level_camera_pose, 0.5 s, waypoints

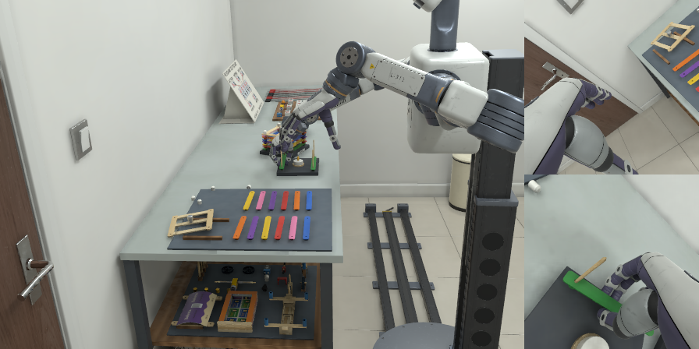R 40 730 1973, 1 100 1, -100 0 8, 15, tips 16 32 124, 24 62 125, 6 62 125, -10 41 61, -21 39 57. L 92 394 1175, 0 100 0, 98 0 -20, 96, tips 15 12 123, 21 -106 124, 4 -106 125, -13 -107 122, -28 -104 102. Base. Camera 761, -2 37 93, 100 6 0
R510682743501600501400500508015t500500500i500500500m500500500r500500500l500500500 L523599544500600500598500480096t500500500i500500500m500500500r500500500l500500500 B500500500

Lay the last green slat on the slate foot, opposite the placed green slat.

R511682743500600501400500508025t498495500i500504501m500505501r500500503l500500503 L524598543500600500598500480096
